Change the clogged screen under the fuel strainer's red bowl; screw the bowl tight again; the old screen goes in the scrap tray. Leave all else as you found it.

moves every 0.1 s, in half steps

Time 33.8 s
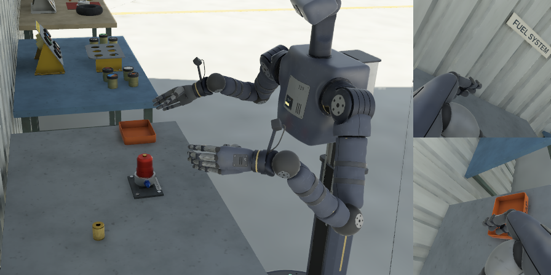C524 R465685734420532449459531586096t515488623i521606624m504606625r487607622l472604602e564693790 L509661586443521579582517555096t515512623i521394624m504394625r487393622l472396602e610713582

hold
B505500500
B517500500
B530500500
B533500500
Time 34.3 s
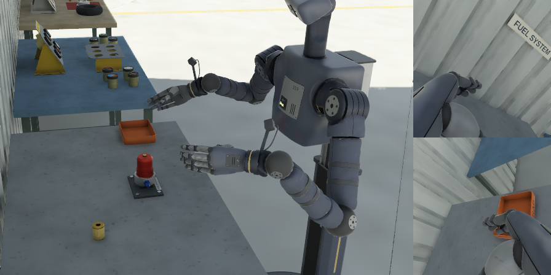C524 R458685731420532449458531585096t515488623i521606624m504606625r487607622l472604602e558693787 L502660583442521579582517555096t515512623i521394624m504394625r487393622l472396602e604713579

B524500500
hold
hold
hold
hold
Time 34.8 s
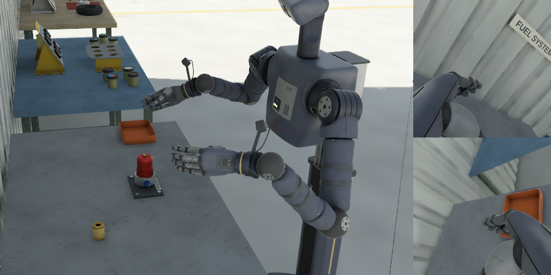C524 R455685730420532449458531585096t515488623i521606624m504606625r487607622l472604602e553693785 L499660582442521579582518555096t515512623i521394624m504394625r487393622l472396602e598713577

hold
hold
hold
hold
hold
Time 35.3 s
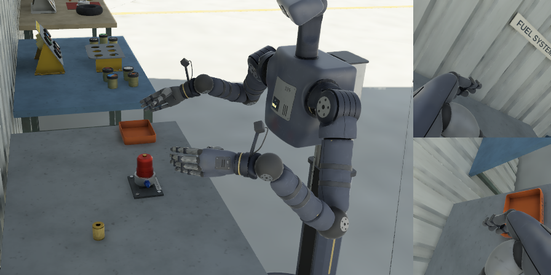C524 R454685729420532449459531585096t515488623i521606624m504606625r487607622l472604602e553693785 L498661582443521579582517555096t515512623i521394624m504394625r487393622l472396602e598713577

hold
hold
Li501500500r500505501
Lm501500500r500528499l501515506
Li502500500m502500500r501560478l505546502
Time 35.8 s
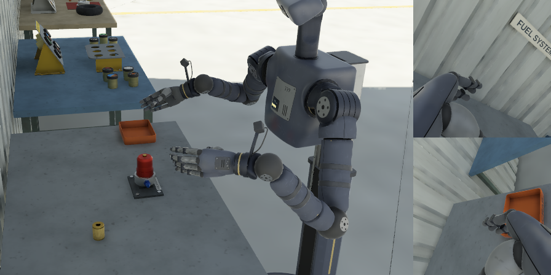C524 R453685729420532449459531586096t515488623i521606624m504606625r487607622l472604602e553693785 L497661581443521579582517555096t515512623i522395624m505394625r487413622l473405607e598713577

Lr502558452l507563477
Lr504533448l506546454
Lr502507467l504518458
Ll500500480
Lr500500498l500498495
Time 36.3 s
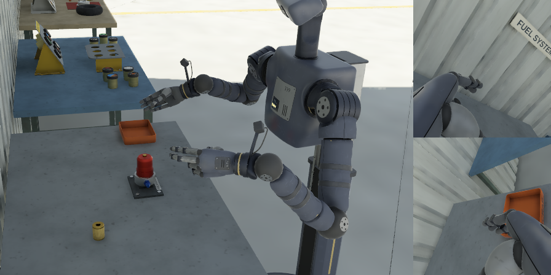C524 R453685729420532449459531586096t515488623i521606624m504606625r487607622l472604602e553693785 L497661581443521579582517555096t515512623i523394624m506394625r490460567l478461562e598713577

Lr500500499l501500498
Ri501500500r500495501 Ll501500498
Rm501500500r500472499l501485506
Ri502500500m502500500r501440477l505454502 Ll500500499
Rr502442452l507437477
Rr505467448l506454454
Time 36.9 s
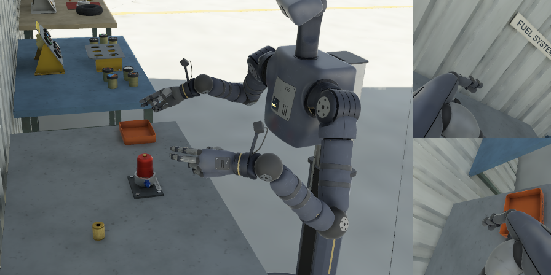C524 R453685729420532449459531586096t515488623i523605624m506606625r490542587l477545593e553693785 L497661581443521579582517555096t515512623i523394624m506394625r490460566l479461560e598713577

Rr502493468l504483460
Rr500500489l500499479
Rr500500497l501500496
R499500496l501500496 L497502500499498498500t500499500m500501500
R496502488503496498500l501500498 L489506499498494494500
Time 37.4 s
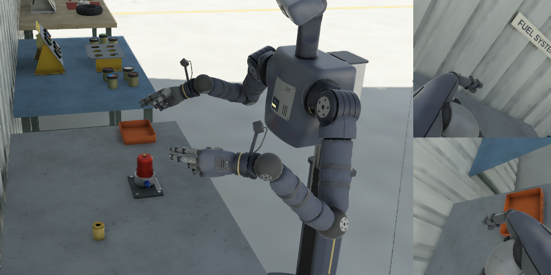C524 R453685728420533449458531585096t515488623i523606624m506606625r490540566l479539561e552693785 L497661581442522578581517556096t515512623i523394624m506394625r490460566l479461560e598713577

R491502474509492496500t500501500i501499500m500499500 L479512499496488488500i500503501
R483506455517486492500l500500499 L468520497493482480500t500498501m500502500
R479506440521482489500t500502501i500498501 L461526495492476476500t500496501i500503501m501500500
R476506433526480488500i500499501m500498500e405478487 L461526495491474474500t500491502i500504501m500502500r500500499l500500499
R477506430527480487500t500502501i500498501m500497500e405484475 L466524496489474476500t500496501i501502500m500502500r500501500l500500499
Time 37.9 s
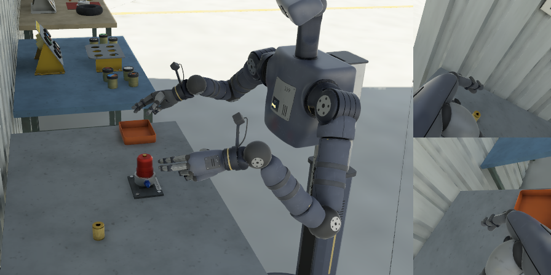C524 R448688714432549446448519583096t515490624i524604625m506605625r490540566l479539560e535689784 L487668580434540564571506570092t515505625i523399626m506396625r490460566l479461559e592711575

R482504431526480488500e417496460 L473522498489474476500i501503500m500505500r500500501l501500500
R487502430526478488500t500503501i500501500m501500500e427504450 L479520499491474474500t500499500i500504500m500505500r500500501l500500501
R491502432526478488500t500508502i500498501m500498501r500500499e430506445 L484518499491474474500i500503500m500505500
R493502432525478486500t500502500i500499500m500499500r500501500 L491516502491474474500t500491501i500503500m500504500r500500499l500500499
R496500435525478486500t500506501i500498500m500496500r500500499 L496514505491474474500t500500499i500500499m500502500l500500499
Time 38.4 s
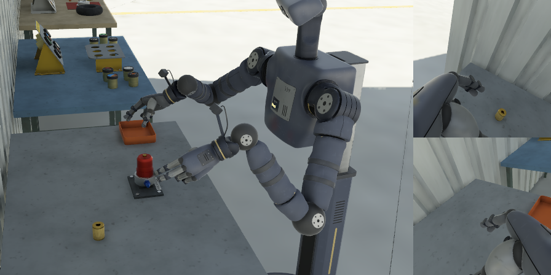C524 R446689695450570449434507575091t515495625i524601626m506602626r490540566l479539559e514690770 L483674579433561542552498585081t515500625i524404626m506403625r490460566l479461559e581708574

R500498437526478488500t500498499i500501499m500500499r500500501 L502510506491474474500t500498499i500504500m500505500
R502498440526480488500t500504501i500498501m500498500r499500500 L510510507491476474500t500499499
R505498441525480486500t500510501i500494501m500495500r500500497l500501498 L517508509491476474500t500491501i500506501m500506500
R507496444525478486500t500499500i500498500m500499500r500501500l500501500 L523506510489476473500t500498500i500501500m500502500r500500501l500500501
R509494453524480489500t500505500i500497500m500497500r500500499l500500499 L521500514490478477500t500496500i500503500m500504500e465464477
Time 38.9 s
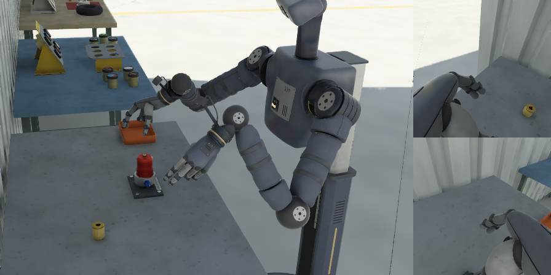C524 R447689680469586460421500561082t515500626i524597626m506598625r490540565l478540559e500689753 L487677581442579521530497595072t515496625i524409626m506409625r490460566l478461560e569703574

R507496467518484491500t500494499i500502499m500499500r500500502l500500501 L518498514492484483500i500502499m500503500e489426423
R507498477512488493500t500506500i500498500m500494500r500500499l501500500 L515496513495490486500t500497500i500501500l501500500e507372374
R509496478511490494500t500495499i500501499m500501500r500500501l501500501 L521502504496490485500t500487499i500506500m500507499r500500497l501500498e514346376
R507496477514490495500t500501500i500499500m500498500 L524504499498486484500t500499500i500501500m500501500r500500499l501500500e506360412
R508496471518486491500t500496499m500502500e473476471 L524502505499486486500t500494500i500505500m500504500r500500499l500500499e496370445
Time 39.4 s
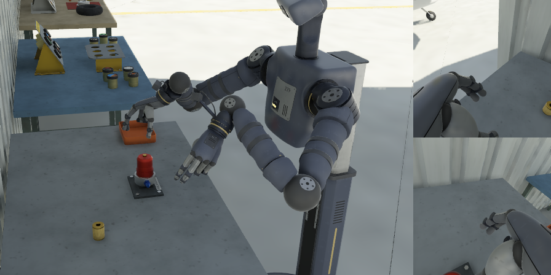C524 R450689673479593470414497551081t515500625i524597626m506595625r490540566l479539559e494686745 L492677582450586509517499599060t515489624i524414625m506415625r490460565l479461559e568672549

R513494465521482489500t500499499i500498500m500499500e456440478 L520500507497488487500t500505500i500499500m500498501r500500501l500500501e490380464
R515492463524480489500t500502500i500498500m500498500e449414486 L514500502497492490500t500504500m500499500e494426482
R516492468526480488500t500501500m500499500e454412482 Le498474494
R516490468526478485500t500506500i500498500m500497500r500500499e462420476
R517490469525478486500t500500499i500499500m500499500r500500501e471432472
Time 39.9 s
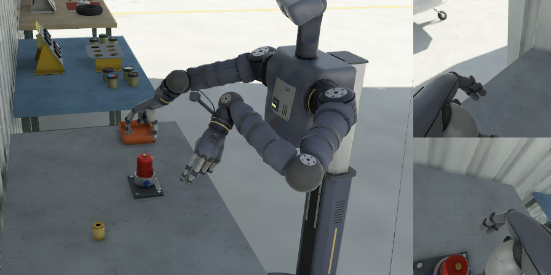C524 R454687665494599490406498533076t515503625i524594626m506593625r490540566l479539559e482667739 L495677582455589505512500599064t515493625i524413626m506414625r490460566l479461560e567655544

R515492476521482489500t500504500i500498500m500497500r500500499e479446473
R511494484517488492500t500497500i500500499m500501500r500500501e486460475
R506496491509494496500i500500499m500501500e492476486
Ri500501500e498492497
hold
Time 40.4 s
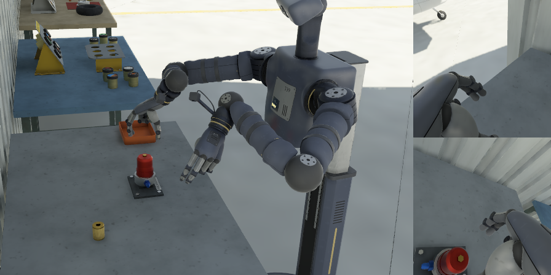C524 R457686662500600501403500526078t515500625i524594625m506593625r490540567l479539560e479657733 L495677583455589505512500599064t515493625i524413626m506414625r490460566l479461560e567656544

hold
R500500500497512500500r500500499e495474496
R500500497497528500500e489446486
R499498498500546500500e487420470
R500498500500558500500e490412460
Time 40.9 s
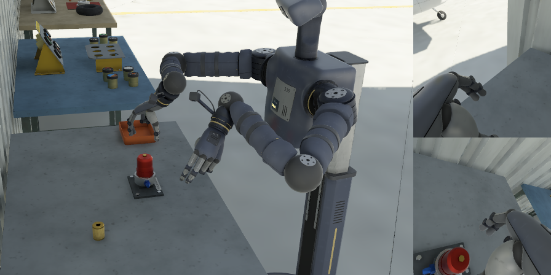C524 R456686662500600500413500549078t515500625i524594625m506593625r490540566l479539560e477647730 L495677583455589505512500599064t515493625i524413626m506414625r490460566l479461560e566656544

R500498500500558500500e496422458 Le502496499
R500500500500552500500e500442457
R500506500500546500500t500504500i500497500m500497500r500500499l500500499e502462466
R500514500499540498500t500502500i500498500m500499500r500500501l500499500e502476473
R500528500499538498500t500506500i500497500m500497500r500500499l500500499e502486473
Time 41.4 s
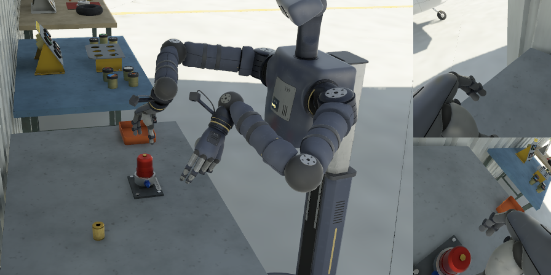C524 R456689662500600499444501583074t515503625i524592625m506592625r490540566l479539559e477633721 L495677583455589505512500599064t515493625i524413626m506414625r490460566l479461560e567655544

R500540500502538499500t500501500r500500501l500500501e503488468
R500550500502538499500t500504500i500497500m500497500r500500499l500501500e503490465
R500558500500538500500t500499500i500499500m501500500r500500501l500500501e503496465
R500560500500536500500t500504500i500498500m500498500r500500499l500500499e503504465
R500556500500532500500t500499500i500499500m500499500r500500501l501500500e504504469
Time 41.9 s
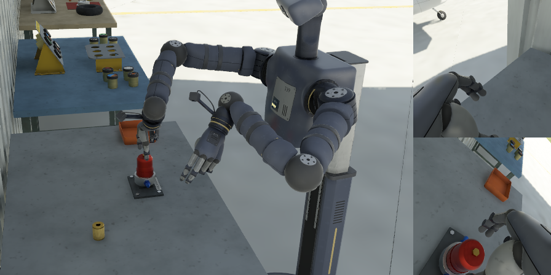C524 R456703662500600500476500597068t515506625i524589625m506589625r490540566l478539559e477631711 L495677583455589505512500599064t515493625i524413626m506414625r490460566l479461560e567655544

R500548500500526500500t500504500i500497500m500497500r500500499e503510478
R500538500500520500500t500499500i500499500m500499500r500500501l500500501e501518482
R500528500500514500500t500504500i500498500m500498500r500500499l500500499
R500516500497508500500t500499500i500501500m500501500r500500501l500500501
R501506502m500501500
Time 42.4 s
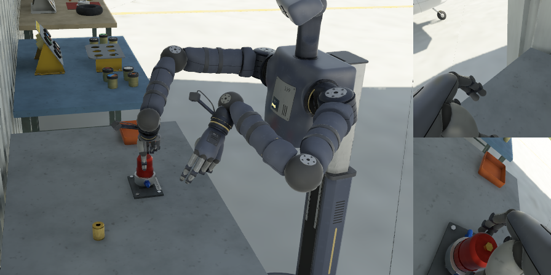C524 R456711661500600499490501600065t515508625i524587625m506588625r490540566l479539559e478635707 L495677583455589505512500599064t515493625i524413626m506414625r490460566l479461560e567655544

R501502502500500500500i500501500m500501500l500500501
hold
Rr500500499
Rt500503500i500496500m500496500
R501500502t500505500i500497500m500497500l500500499
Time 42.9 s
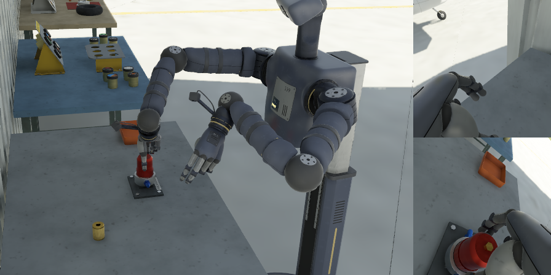C524 R456712662500600500490500600063t515508625i524586625m506586625r490540566l479539560e478635707 L495677583455589505512500599064t515493625i524413626m506414625r490460566l479461560e567655544

R502500503t501518499i500491500m500491499r500500498l500500497
Rt500505500i500494500m500494500r499500500l501500500
Rt499509500i500488500m500488500r500500501l500500501
Rt500511498i500495499m500496499r500501500l500500501
Rt502530492i499488498m500489497r500500497l500500498
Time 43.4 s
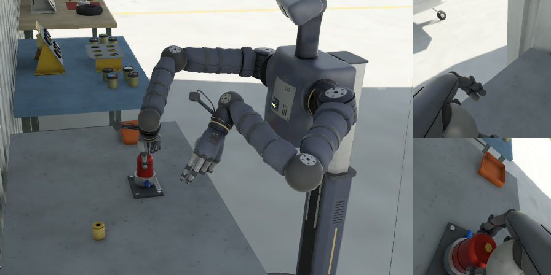C524 R457712662500600499490501600047t515516625i524579625m506579625r490540565l478539559e478635708 L495677583455589505512500599064t515493625i524413626m506414625r490460566l479461560e567655544

R500500500t505546482i498480495m499481493
R500498500500496500500i498479495m499480493r500500497l501501497
R500498503500478500500t505546481i497474494m499475492r500500497
R500498503500454500500l501501498
R500498503500424500500t502544482i498475495m500477493r500500497l500500498
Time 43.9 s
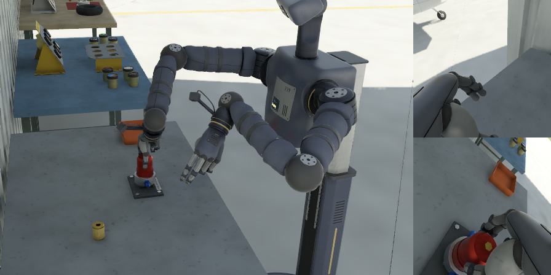C524 R457712662501600500467501594044t522519624i522579625m504577625r490540561l479540555e477634709 L495677583455589505512500599064t515493625i524413626m506414625r490460566l479461560e567655544

R497498502500400503500t497541484i499477495m501480494l500500498e498464544
R496498501500390503500t494538487i500479496m502483495r500501497l500500498
R494498499500388500500t494535488i500481496m502485495l500501498e502464569
R497498500500388500500t496533490i499483497r500501498l500501498
R498500501498388501500t500531491i498486497m501485496r500501498l500501498
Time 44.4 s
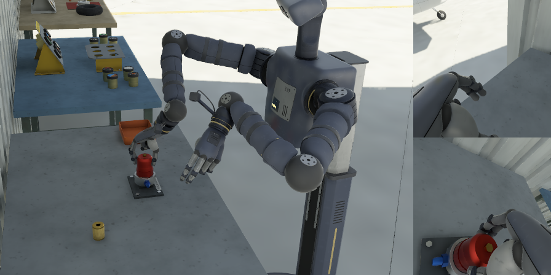C524 R457712662501600500402501522045t513518624i524577625m506578625r490541557l478541552e478626725 L495677583455589506512500599064t515493625i524413626m506414625r490460566l479461560e567656544

R498498501498388501500t502530492i498487498m500486496e512504604
R500498500498390501500t502529492r500501499e517520608
R498500501500394503500t503530492r499502499
R498500501498398501500t503534490i498485497m500484495
R499498498498418501500t503536489i498483497m500483495
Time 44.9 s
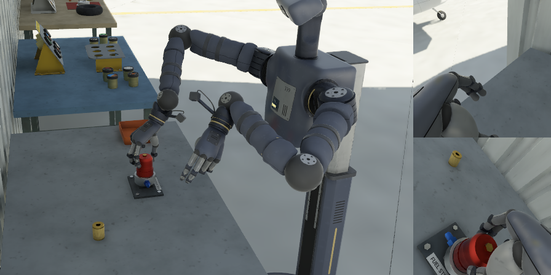C524 R457712662501600500427500432045t515518624i524577625m506578625r490543556l478542551e482627749 L495677583455589505512500599064t515493625i524413626m506414625r490460566l479461560e567655544

R499498498498444501500t503537488m500482495
R499500498500456500500
R499500498500460500500
R499500498498462501500
R499498498498462501500e500494497
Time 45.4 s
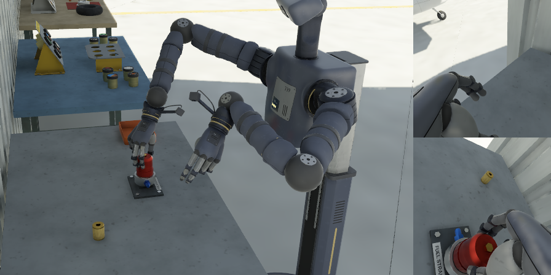C524 R457712662500600500460500408045t515518624i524577625m506578625r490543556l478542551e484620749 L495677583455589505512500599064t515493625i524413626m506414625r490460566l479461560e567655544

R498498497500460500500e498530514
R498500497500458500500t503536489m500483495
R499498498498458501500e498570527
R499500498500458500500
R499500498500456500500t502535490i498484497m500484496
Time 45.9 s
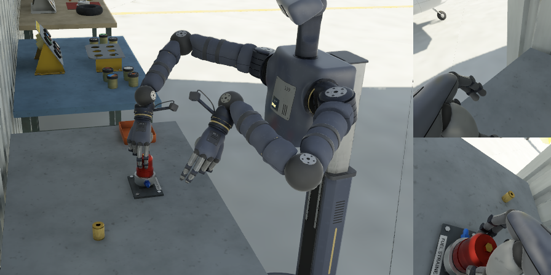C524 R457712662500600500498500400045t516517624i524577625m506578625r490543556l478542551e483633754 L495677583455589505512500599064t515493625i524413626m506414625r490460566l479461560e567655544

R499500498500440500500
R499500498499422498500
R499500498499410498500e480538445
R500498497500400500500t501533490i498485497m500485495
R500496497500392500500e478520406
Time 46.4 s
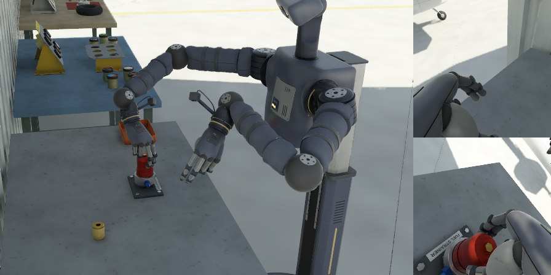C524 R456711662499600500570500428045t516517624i524577625m506578625r490543556l478542551e479643743 L495677583455589505512500599064t515493625i524413626m506414625r490460566l479461560e567656544

R500496497500388500500
R500496497500388500500t501534490i497484497e489504390
R502494499503390500500t501535489i497483496m500484495
R503492498503400500500e502494410
R503492498503420500500t502536489m501483495e505490434
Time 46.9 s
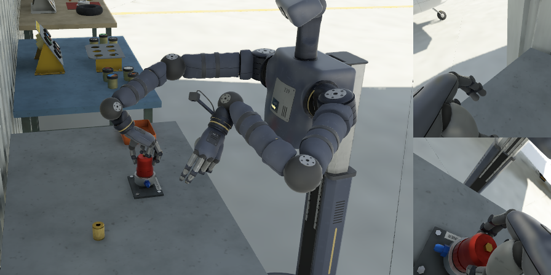C524 R456711662500600499599500517045t516518624i523578625m506578625r490543556l478542551e476645717 L495677583455589505512500599064t515493625i524413626m506414625r490460566l479461560e566656544

R503490498502448499500t502537488i498482496e504490456
R503490500502476499500
hold
R503492500501498502500
hold
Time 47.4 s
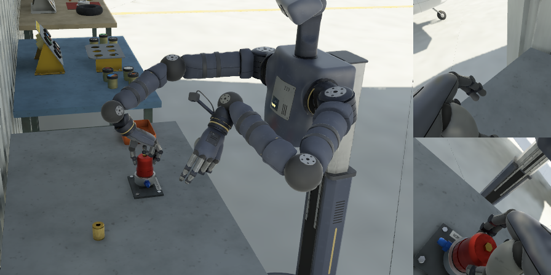C524 R456711662500600499594500534045t517518624i524578625m507578625r490543556l478542551e477644712 L495677583455589505512500599064t515493625i524413626m506414625r490460566l479461560e567655544

hold
R503494500t500521496i499490499m500490498
R503496500500502500500t500502500i500499500m500499500
R503498500500504500500t500499500i500501500m500501500
R502500499500508500500t500498500i500503500m500503500
R500502500500526500500t500498500i499504500m500504500
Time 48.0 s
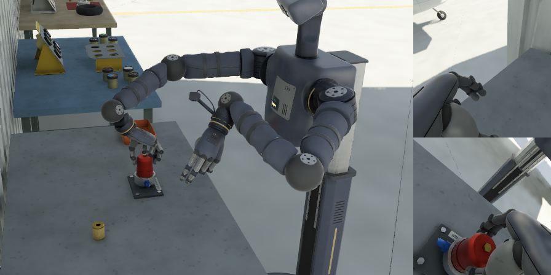C524 R456711662500600499596500528051t517514625i524580626m506581626r490543556l478542551e477644712 L495677583455589505512500599064t515493625i524413626m506414625r490460566l479461560e567655544

R500502500500548500500t500492500i499507500m500507500r500499502l500500501
R501502502500576500500t499491500i500507500r500498504l501498503e495502559
R500500503500598500500t499495500i500503500m500502500r501497505l501498505
R500500503499606498500r500499506l500499503
R501500502499608498500l500500502e511494607
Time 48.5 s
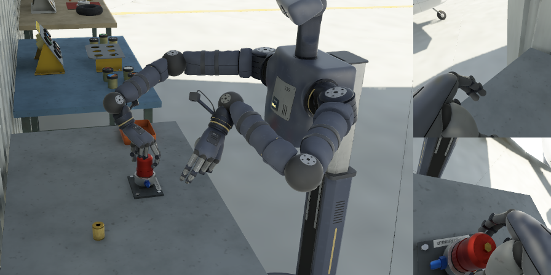C524 R456711662500600500586500450064t516507625i524586626m506586626r490540562l478540555e477646730 L495677583455589505512500599064t515493625i524413626m506414625r490460566l479461560e567655544

R501500502499610498500i500499500r500500504l500500502
R501498502500608500500t499501500r500500502e523478599
R501498502498598501500r500500502
R502500499497590500500l501500502e521458557
R502500499497578500500
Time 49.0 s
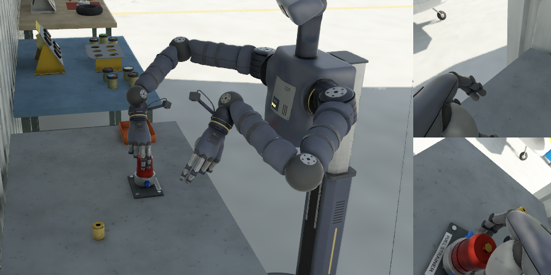C524 R456711662500600500512500401063t515508625i524586626m506585626r490541565l478540558e482639752 L495677583455589505512500599064t515493625i524413626m506414625r490460566l479461560e567655544

R502500499500558500500e509446511
R502500499500546500500
R500498500500542500500l500499501
R500500500500542500500
R501500502500542500500e501460482
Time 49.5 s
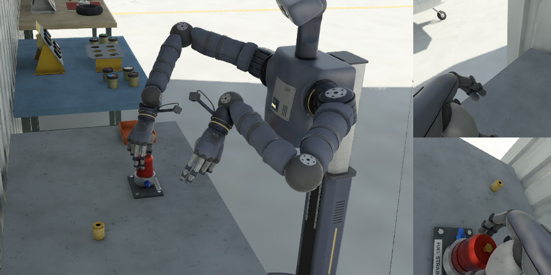C524 R456712662499600500469500405063t515508625i524586626m506585626r490541566l478539560e484624751 L495677583455589505512500599064t515493625i524413626m506414625r490460566l479461560e567655544

R503500500499544498500e501494502
R502500499499546498500e499530516
R498500501500546500500
R497500502500546500500
R499500498500556500500
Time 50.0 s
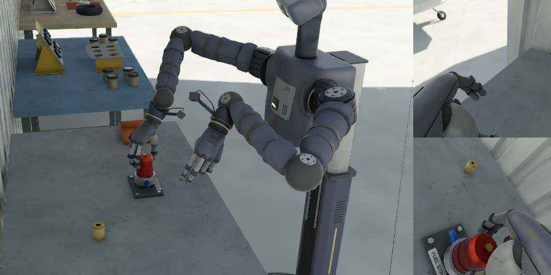C524 R456712662500600500432500427063t515508625i524586626m506585626r490541566l478539560e484629753 L495677583455589505512500599064t515493625i524413626m506414625r490460566l479461560e567655544

R500498497500580500500e486522468
R500498497500598500500
R499500498500606500500e475514418
R499500498502610499500
R500500500502610499500e481516406
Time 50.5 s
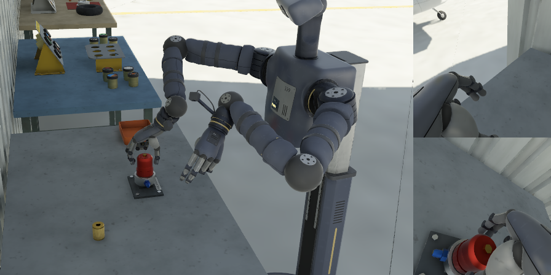C524 R456711662500600499401500512063t515508625i524586626m506585626r490541566l478539560e478634738 L495677583455589505512500599064t515493625i524413626m506414625r490460566l479461560e567655544

R503502500502610499500
R502502499502610499500e493526412
R502502499502610499500m500499500
R503502500500608497500t501508500i500496500m500495499r500500499l501501499e503504425 Le500500500
R503502500500600497500t500504500i500495500m500494500r500500501l501500500e507474427
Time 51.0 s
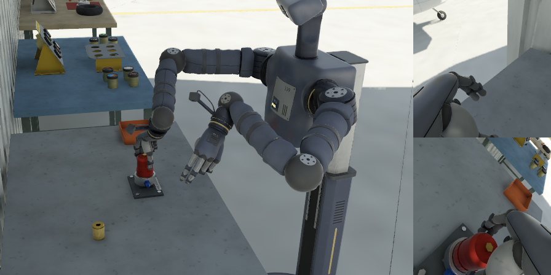C524 R457712662500600499458501591057t515512625i524584626m506582625r490541565l479539559e477639716 L495677583455589505512500599064t515493625i524413626m506414625r490460566l479461560e567655544

R500496500500580500500t500510500i500489500m500488500e508466441
R500496500500554500500t500503500i500495500m500495500e506480465
R500498500500524500500t501517497i499493499m500492498r500500498l500501498
Rt503534490i498486497m499485494r500500497l500500497
R500500500500500500500t505545483i498479495m499479492r500500497
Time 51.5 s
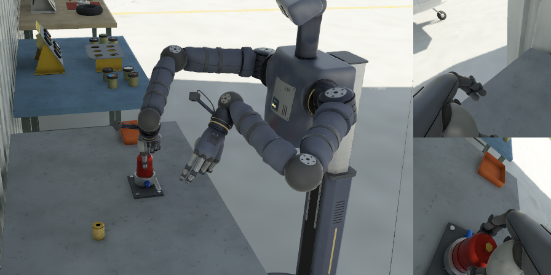C524 R456712662500600500490500600046t515517624i523578625m506578625r490541564l479539558e478635707 L495677583455589505512500599064t515493625i524413626m506414625r490460566l479461560e567655544

Rt505543484i498479495r500500497l501500497
R501498502500492500500t506546482i498474494m500474492r500500497
R500498503500470500500t505545482r500500497l501501498
R498498501500444500500t504542484i498476494m499476492r500500497l500500498e499478518
R498498501500416500500t504539486i498479495m499479493l500500498
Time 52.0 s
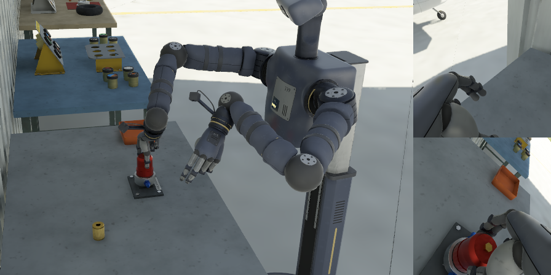C524 R457711662500600500461500592045t514518624i524578625m506577625r490540560l479540554e478632710 L495677583455589505512500599064t515493625i524413626m506414625r490460566l479461560e567655544

R500498500500398500500t504535489i498482496m499482494r500501497l500500498e499462548
R500498500500392500500t504531491i498484497m500484495l500501498
R500498500498392501500t503529492e502470569
R499498498498392501500t503528493i499485498m500485496r500501498l500501499
R499498498500390500500t502529493l500501499e508498600
